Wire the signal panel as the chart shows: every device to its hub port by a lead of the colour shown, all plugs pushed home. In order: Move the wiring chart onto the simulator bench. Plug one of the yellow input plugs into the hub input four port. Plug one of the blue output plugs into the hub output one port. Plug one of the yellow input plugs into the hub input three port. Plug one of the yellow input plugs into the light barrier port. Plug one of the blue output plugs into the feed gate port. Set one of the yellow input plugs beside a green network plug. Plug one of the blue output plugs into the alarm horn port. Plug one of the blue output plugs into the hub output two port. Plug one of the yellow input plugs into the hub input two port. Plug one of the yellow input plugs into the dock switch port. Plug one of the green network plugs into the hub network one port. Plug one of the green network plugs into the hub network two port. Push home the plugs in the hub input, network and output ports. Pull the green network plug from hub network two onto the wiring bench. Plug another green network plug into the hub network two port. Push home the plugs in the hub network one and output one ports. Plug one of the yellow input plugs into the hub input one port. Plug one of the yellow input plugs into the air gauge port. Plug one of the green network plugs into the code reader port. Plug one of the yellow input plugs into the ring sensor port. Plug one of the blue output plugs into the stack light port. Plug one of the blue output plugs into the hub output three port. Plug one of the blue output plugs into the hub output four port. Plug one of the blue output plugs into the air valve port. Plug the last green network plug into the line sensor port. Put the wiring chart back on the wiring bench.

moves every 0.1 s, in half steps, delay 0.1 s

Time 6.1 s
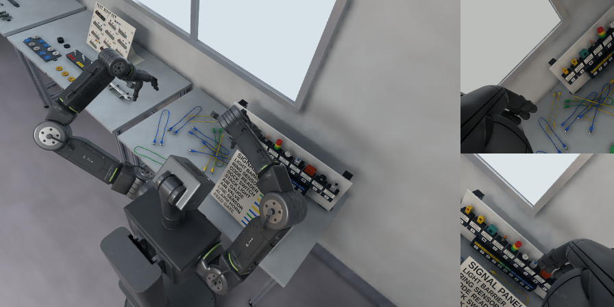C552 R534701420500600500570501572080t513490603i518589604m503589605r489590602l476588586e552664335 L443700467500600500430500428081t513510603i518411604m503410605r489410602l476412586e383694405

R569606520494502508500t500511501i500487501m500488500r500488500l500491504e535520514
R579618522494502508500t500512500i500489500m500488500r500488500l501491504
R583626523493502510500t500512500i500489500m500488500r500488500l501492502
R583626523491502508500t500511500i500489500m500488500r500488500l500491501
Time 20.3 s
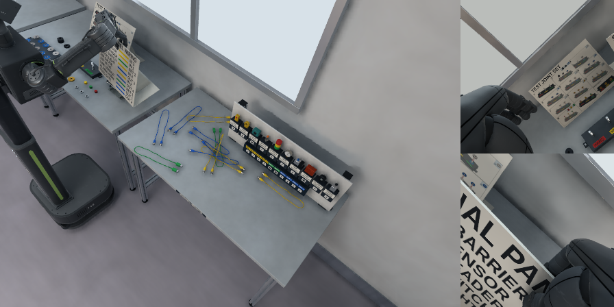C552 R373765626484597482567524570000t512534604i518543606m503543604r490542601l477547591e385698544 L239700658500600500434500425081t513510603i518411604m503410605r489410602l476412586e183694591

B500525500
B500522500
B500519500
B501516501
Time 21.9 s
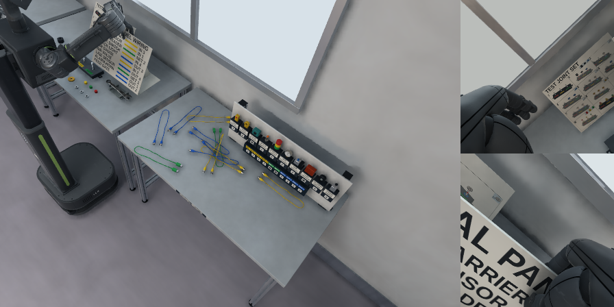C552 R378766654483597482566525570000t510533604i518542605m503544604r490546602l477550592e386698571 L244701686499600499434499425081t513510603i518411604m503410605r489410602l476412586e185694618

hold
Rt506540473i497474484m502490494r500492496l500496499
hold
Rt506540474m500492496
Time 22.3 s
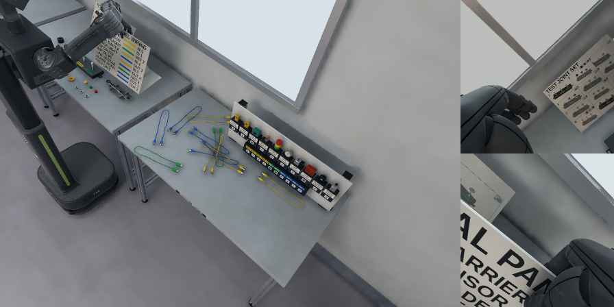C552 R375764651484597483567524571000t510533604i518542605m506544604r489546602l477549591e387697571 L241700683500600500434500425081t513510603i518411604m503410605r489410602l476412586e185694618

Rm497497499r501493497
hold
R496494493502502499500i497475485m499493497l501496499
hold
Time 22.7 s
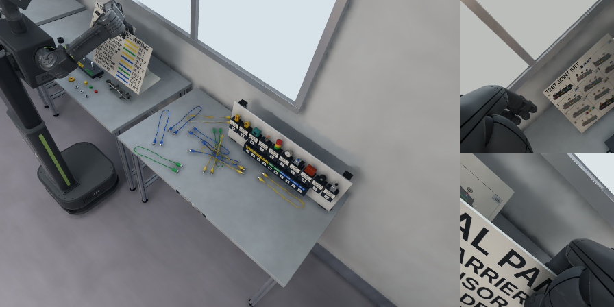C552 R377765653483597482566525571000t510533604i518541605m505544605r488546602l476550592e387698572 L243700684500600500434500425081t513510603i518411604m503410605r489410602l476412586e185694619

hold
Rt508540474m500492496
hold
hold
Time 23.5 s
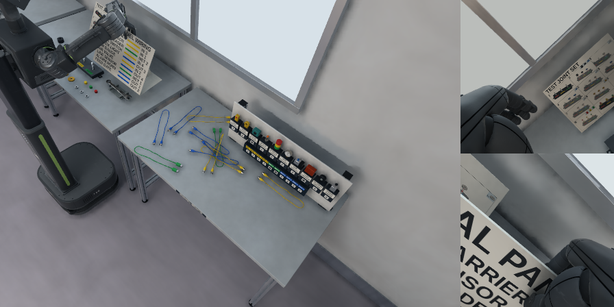C552 R383765652483597482564525572000t510533605i518541605m505544605r488546602l476550592e389699570 L242700684500600500434500425081t513510603i518411604m503410605r489410602l476412586e185694619

R643512476500482497500t508540473m499493496r502491496l502495499e535538464
R636516477500484497500e530540471
R606532482502488496500t509541473i497477486e524540485
R570546486e517538493
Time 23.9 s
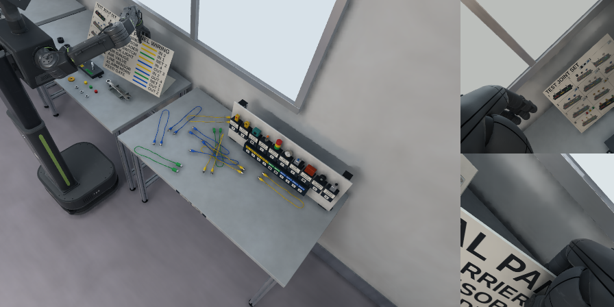C552 R404767648485597480556525579000t509532605i517539605m503544605r488547603l477551592e395705564 L243700684500600500434500425081t513510603i518411604m503410605r489410602l476412586e185694619

R539558490t511542473i497479488m501493496r503490495l501493498e511532501
R519566494e508532506
R507568499t512543472i498482489e505530512
R504568505e502530517
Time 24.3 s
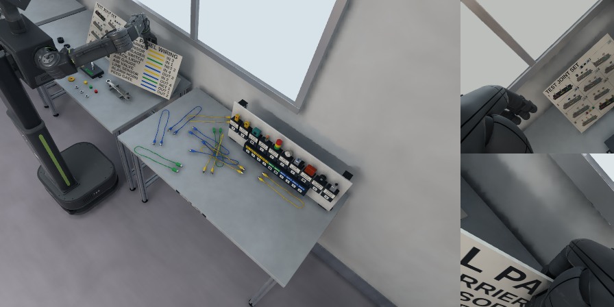C552 R410776647486597480554525580000t508531605i517537604m503543604r489548603l477553593e397711563 L243700684500600500434500425081t513510603i518411604m503410605r489410602l476412586e185694619

R506562510t513544471i498484491m501495497r501488494
R512552516t514544471l499491498
R517542522502504499500i498485491m500496498r502490495l498492498
R524544527t513547469i498483489m500494496r502494498l499495499
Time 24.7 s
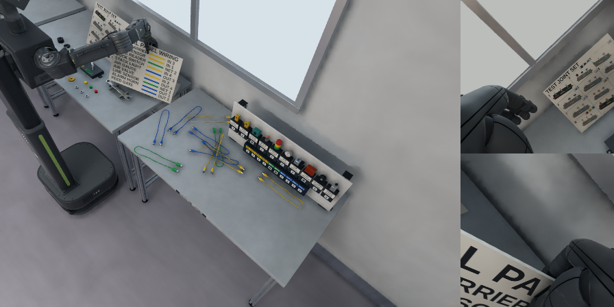C552 R411782648487597479554525581000t506528605i517534603m504541603r488545602l478551592e398715566 L242700683500600500434500425081t513510603i518411604m503410605r489410602l476412586e185694619

R526546530
R526544530t515550468
R526538520l498497500
Ri499488492r500497499
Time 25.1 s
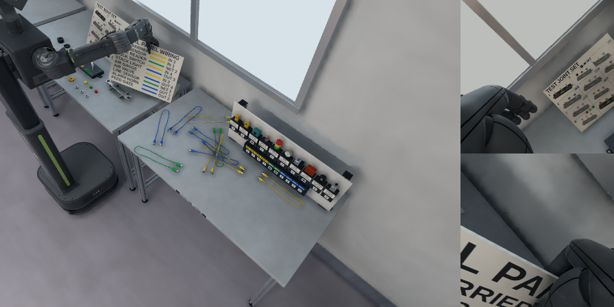C552 R412785652487597478554525580000t502525605i516530600m505537600r490542601l479551592e396719571 L241700683500600500434500425081t513510603i518411604m503410605r489410602l476412586e185694619

hold
Rt517547471i498482487m499495497r501495498l499496499
Ri498480485m499494496r501494497l501496499
Rt515544472i497476483m500491494
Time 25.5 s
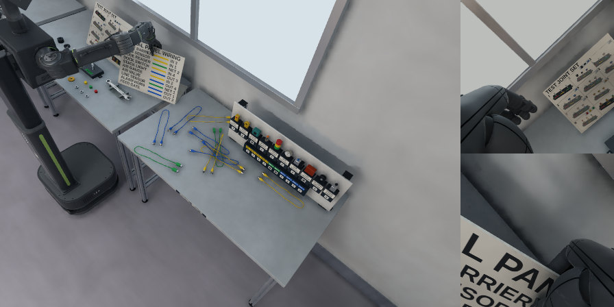C552 R415789654486597478555526580000t502530604i517537604m504541602r489544602l477549592e396721572 L244700685500600500434499425081t513510603i518411604m503410605r489410602l476412586e186694619

R496498495t511536482i498482488m500493496r501495498l501499500
Rt504513497i499494497m499497499r501498499l500499500
Rt501500500i500501500m500501500r500501500l500501500
Rt501499500i500502501m501502500r500502500l499502500
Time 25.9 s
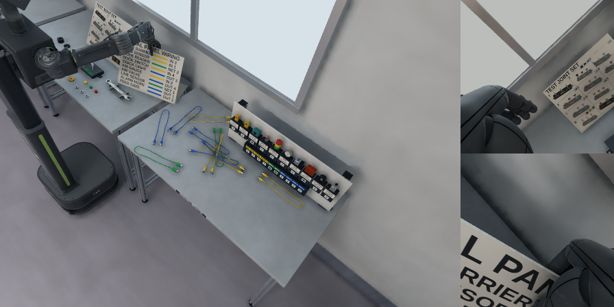C552 R415789653486597480555524580000t502529604i516537603m503541603r490544602l478549592e396721571 L243700684500600500434500425081t513510603i518411604m503410605r489410602l476412586e185694619

Rt501499499m500503500r500502500
Rt501499499i501502500m500503500r500503500l500503500
Rt503497500i501509501m500506501r500506500l500504500
Rt506493501i501516502m500513502r500511500l500510500
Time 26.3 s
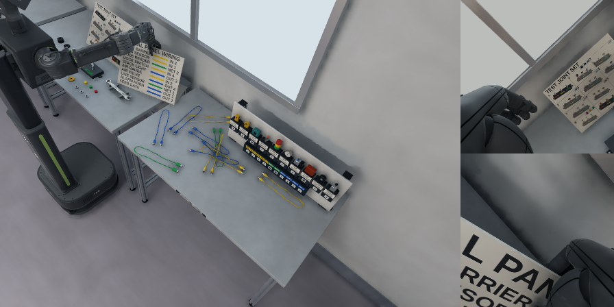C552 R415789653486597480555524580002t502527603i517540604m503544603r490547602l478552592e396721571 L243700684500600500434500425081t513510603i518411604m503410605r489410602l476412586e185694619

Rt507489501i500518501m500518502r500510500l500516500
Rt506490501i500517500m500516502r500513500l500514499
Rt504493500m500508501l500511499
Rt503497500l499502500
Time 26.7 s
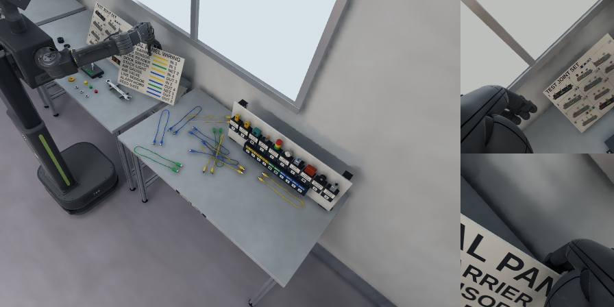C552 R415789653486597480555524580033t510516605i518560606m503563605r490561602l478568591e396721571 L243700684500600500434500425081t513510603i518411604m503410605r489410602l476412586e185694619

Rl499497500
hold
Rl500497500
Rm500501500
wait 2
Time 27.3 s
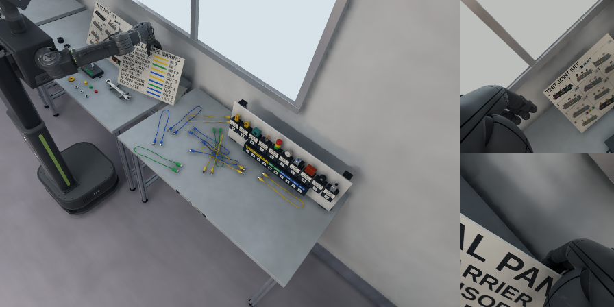C552 R415789653486597480555524580037t512514605i518564605m503564605r490564602l477566591e396721571 L243700684500600500434500425081t513510603i518411604m503410605r489410602l476412586e185694619

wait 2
R502496499
R505476506
R512454514
R516436521
R518428524
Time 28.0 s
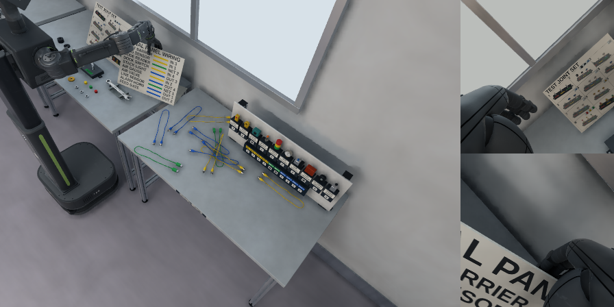C552 R415787654486597480555524580037t512514605i518564605m503565605r490564602l477566591e396720572 L243700684500600500434500425081t513510603i518411604m503410605r489410602l476412586e185694619

R518424527
R520426525
R517434522e472486535
R514448517
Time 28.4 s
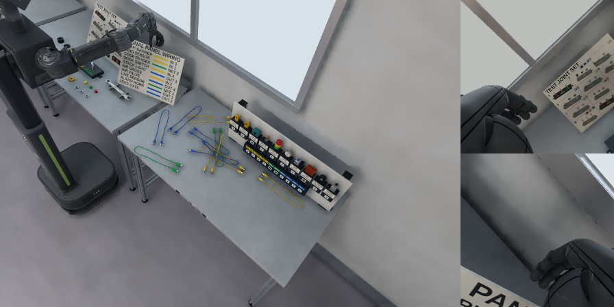C552 R418776658486597480555524580037t512514605i518564605m503565605r490564602l477566591e393719576 L243700684500600500434500425081t513510603i518411604m503410605r489410602l476412586e185694619

R508464509
hold
hold
hold
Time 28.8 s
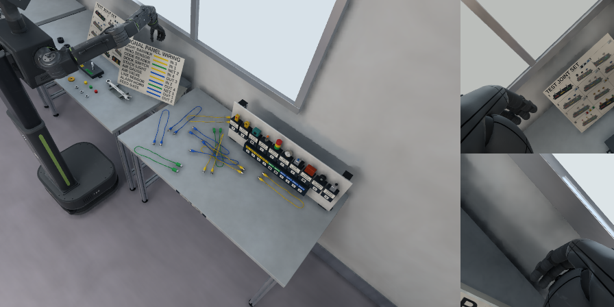C552 R420769661486597480555524580037t512514605i518564605m503565605r490564602l477566591e390717579 L243700684500600500434500425081t513510603i518411604m503410605r489410602l476412586e185694619

hold
hold
R508492469509508511500
R515486441517514522500
R523480414525522529500
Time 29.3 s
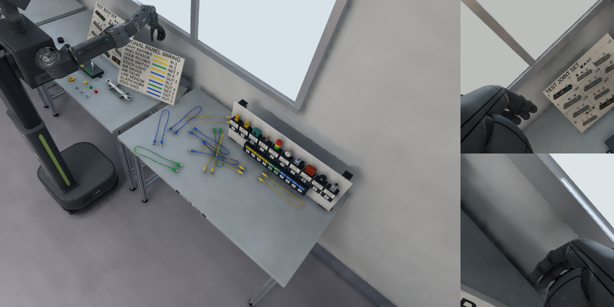C552 R420769661486597481556524580037t512514605i518564605m503565605r490564602l477566591e390717579 L243700684500600500434500425081t513510603i518411604m503410605r489410602l476412586e185694619

R525478401529524533500
R525476398532526533500e555498359
R524476400532528533500e544504358
R522476401533528532500e534508359
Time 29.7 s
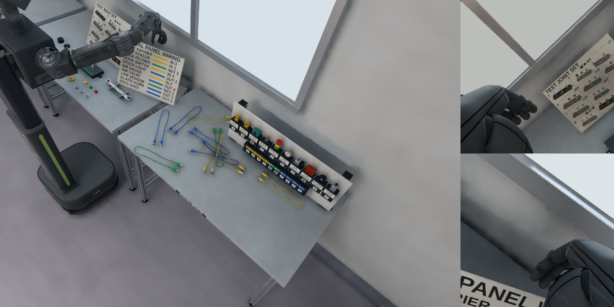C552 R423766648470595497561522576037t512514605i518564605m503565605r490564602l477566591e400715560 L243700684500600500434500425081t513510603i518411604m503410605r489410602l476412586e185694619

R522478401535528531500
R521478399536528529500
R521478399536530527500
R522478401538530525500
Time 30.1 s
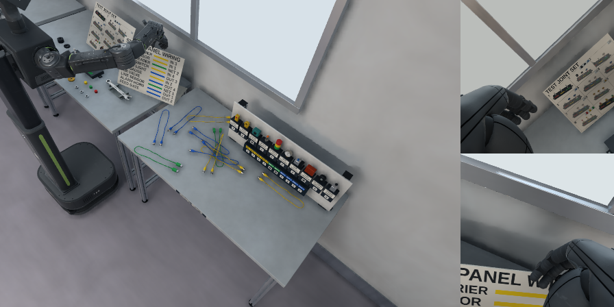C552 R426762635457588519569519570037t512514605i518564605m503565605r490564602l477566591e404717538 L243700684500600500434500425081t513510603i518411604m503410605r489410602l476412586e185694619

R521480402538530522500
R519480403540530521500
R518482405540530518500
R516482406541530517500
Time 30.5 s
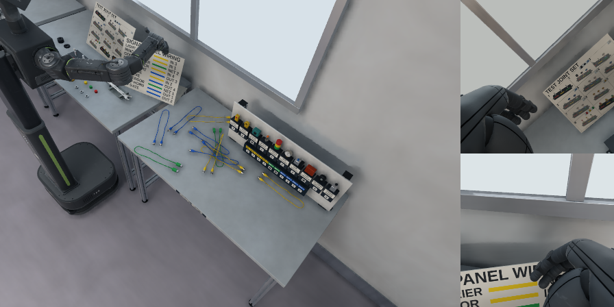C552 R429759621452576543578514562037t512514605i518564605m503565605r490564602l477566591e404722518 L243700684500600500434500425081t513510603i518411604m503410605r489410602l476412586e185694619

R515480407540530515500
R515482407542530514500
R516482409540530513500
R515482410540532510500
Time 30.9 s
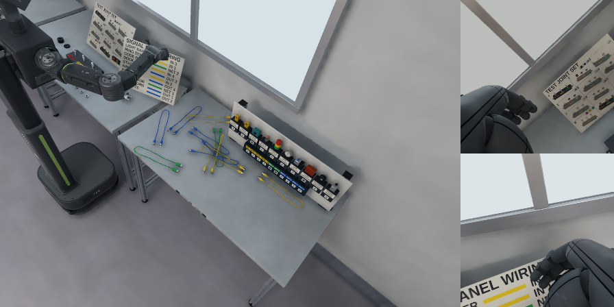C552 R432756608455561566586508551037t512514605i518564605m503565605r490564602l477566591e398729500 L243700684500600500434500425081t513510603i518411604m503410605r489410602l476412586e185694619

R515482410540532510500
R513482412541532507500
R513484414541532507500
R509486425535528504500
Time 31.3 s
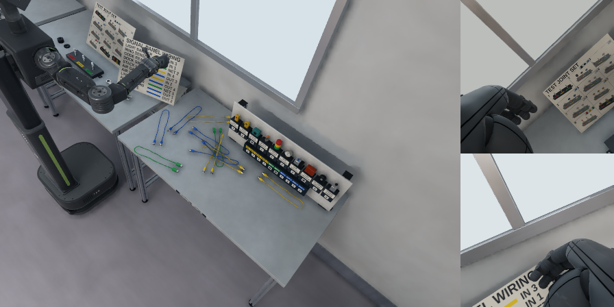C552 R435753595465543583593503537037t512514605i518564605m503565605r490564602l477566591e389734486 L243700684500600500434500425081t513510603i518411604m503410605r489410602l476412586e185694619

R507488441528522505500
R504492462518514503500
hold
hold
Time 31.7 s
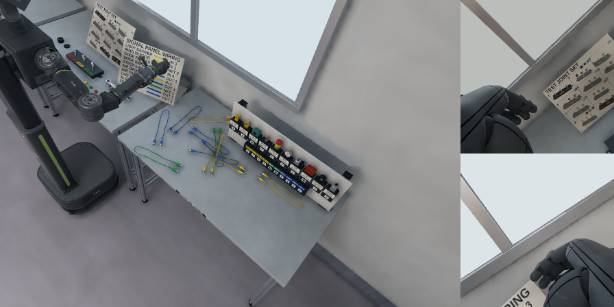C552 R437750585476528593597500524037t512514605i518564605m503565605r490564602l477566591e381737478 L243700684500600500434500425081t513510603i518411604m503410605r489410602l476412586e185694619

R500498497
hold
hold
B499500500
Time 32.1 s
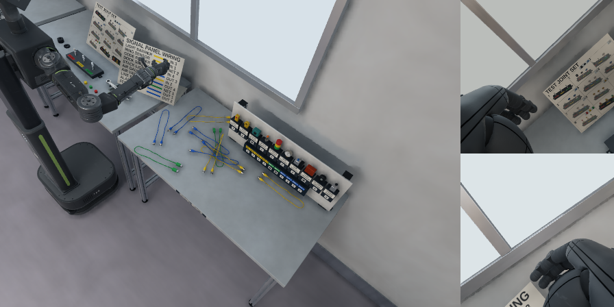C552 R437750584478526594597500523037t512514605i518564605m503565605r490564602l477566591e381738477 L243700684500600500434500425081t513510603i518411604m503410605r489410602l476412586e185694619

B490500500
B476500500
B462500500
B456500500
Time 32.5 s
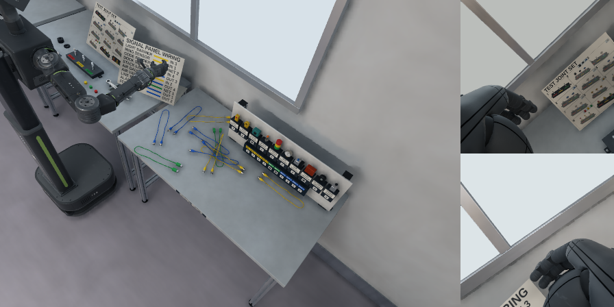C552 R434751581477527594597501523037t512514605i518564605m503565605r490564602l477566591e378738474 L241700681499600499434499425081t513510603i518411604m503410605r489410602l476412586e183694616

B459500500
B472500500
hold
B499497500
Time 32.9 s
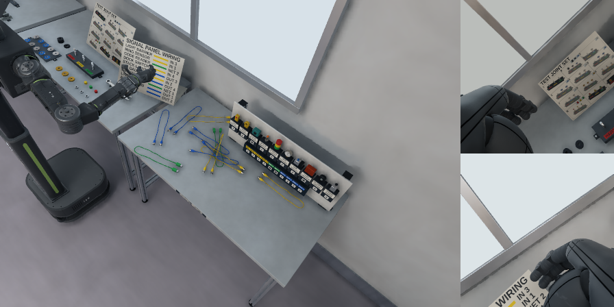C552 R421749566478525594597499523037t512514605i518564605m503565605r490564602l477566591e367738462 L227699665501600501434501425081t513510603i518411604m503410605r489410602l476412586e172694604

B502493500
B501488500
B500483500
B499478500
